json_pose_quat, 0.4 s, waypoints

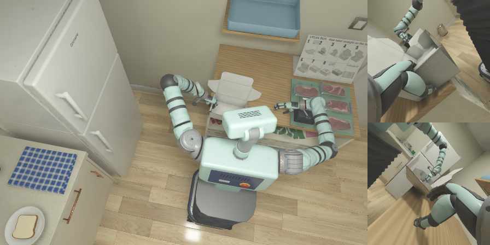R 464 -277 951, 0 44 -90, -1 90 44, 59, tips 13 3 104, 18 75 105, 4 75 105. L 447 143 900, 0 -12 -99, -2 99 -12, 3, tips 12 -30 104, 19 -45 105, 5 -47 105. Base. Camera -345 170 2250, 43 9 -90, 18 -98 -1
{"right": {"position": [0.464, -0.277, 0.951], "rotation": [0.001, -0.003, 0.974, 0.227], "gripper": 0.059, "thumb": [0.013, 0.003, 0.104], "index": [0.018, 0.075, 0.105], "middle": [0.004, 0.075, 0.105]}, "left": {"position": [0.447, 0.143, 0.900], "rotation": [0.002, -0.012, 0.998, -0.059], "gripper": 0.003, "thumb": [0.012, -0.030, 0.104], "index": [0.019, -0.045, 0.105], "middle": [0.005, -0.047, 0.105]}, "base": [0.000, 0.000, 0.000]}

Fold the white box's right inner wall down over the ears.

{"right": {"position": [0.419, -0.256, 0.928], "rotation": [0.009, 0.043, 0.971, 0.237], "gripper": 0.058}, "left": {"position": [0.447, 0.143, 0.895], "rotation": [0.001, -0.012, 0.998, -0.059], "gripper": 0.000, "thumb": [0.017, -0.054, 0.093], "index": [0.016, -0.029, 0.097], "middle": [0.004, -0.036, 0.100]}}
